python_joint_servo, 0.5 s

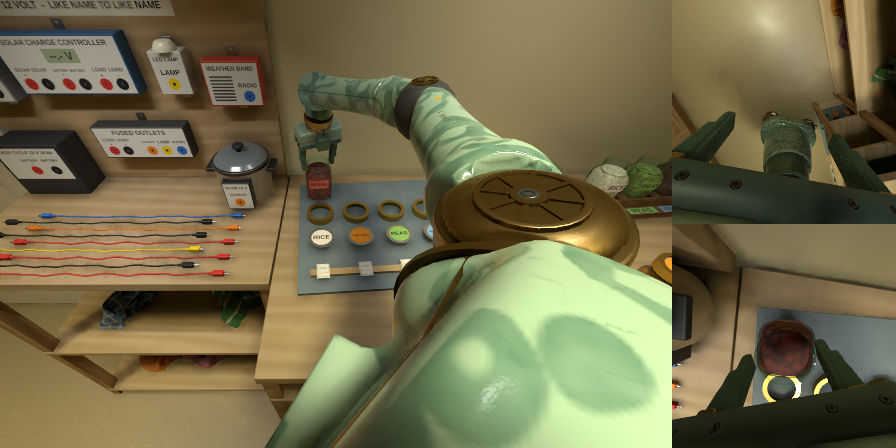R joints 81 66 -89 50 111 -80 45, 491 -650 126, 15 -13 -98, -60 -80 1, 71. L joints 62 -23 20 65 41 -164 66, 570 149 186, -3 0 -100, 0 -100 0, 110. Torso joints 400. Base. Head -59 45. Camera 88 -70 580, 36 -61 -70, -86 -51 0
right.servo_j([1.420, 1.158, -1.551, 0.879, 1.933, -1.402, 0.786])
right.gripper.move(0.071)
left.servo_j([1.083, -0.407, 0.357, 1.134, 0.707, -2.864, 1.156])
left.gripper.move(0.110)
torso.move(0.400)
base.move(0.000, 0.000, 0.000)
head.move(-1.035, 0.779)

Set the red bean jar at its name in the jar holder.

right.servo_j([1.452, 1.183, -1.544, 0.925, 1.931, -1.448, 0.823])
right.gripper.move(0.054)
left.servo_j([1.081, -0.409, 0.361, 1.141, 0.707, -2.869, 1.155])
